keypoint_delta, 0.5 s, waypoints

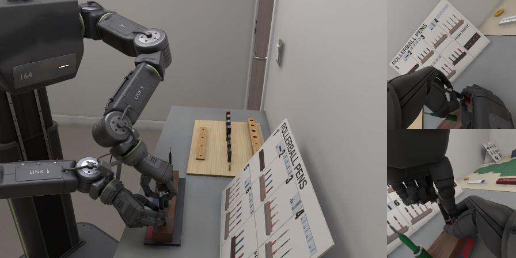R -66 544 590, 80 53 28, 33 0 -94, 7, tips 13 29 104, 19 48 105, 6 50 105, -9 36 47, -18 35 43. L -67 499 591, 7 100 2, -98 7 20, 2, tips 16 -29 88, 15 -50 91, 6 -38 58, -8 -34 53, -17 -34 47. Base. Camera 616, 1 46 89, 100 -2 0

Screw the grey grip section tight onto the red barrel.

R499500500501500493497500507t500515495i498490496m499492496r500500500l500500500 L499500500505499499496500501t498488496i502513494m500500500r500500500l500500500 B500500500
